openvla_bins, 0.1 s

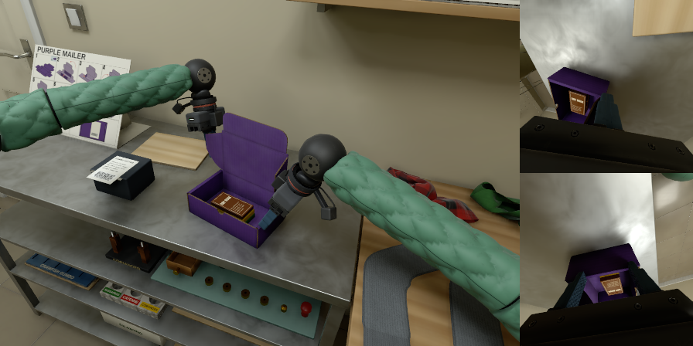R 34 94 720, -40 59 70, -55 46 -70, 75. L -131 -57 871, 14 94 30, 53 -33 78, 0. Base. Camera 563, 5 -82 -57

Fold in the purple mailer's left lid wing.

128 128 128 128 128 128 174 127 130 125 130 132 123 0 128 128 128
